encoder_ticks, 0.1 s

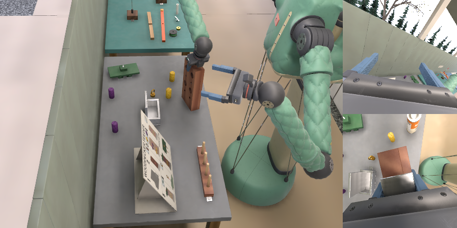R joints 93 20 -107 120 -99 95 -8, 565 15 260, 11 -34 -93, -95 -32 0, 54. L joints 7 56 42 118 -86 62 0, 615 617 691, 89 -45 -7, -43 -88 22, 110. Torso joints 849. Camera 856 1574 1527, -8 -69 -72, -100 8 4
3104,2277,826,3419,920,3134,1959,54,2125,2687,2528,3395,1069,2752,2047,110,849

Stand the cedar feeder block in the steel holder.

3117,2274,847,3404,960,3150,1994,44,2124,2686,2528,3395,1069,2753,2046,110,850
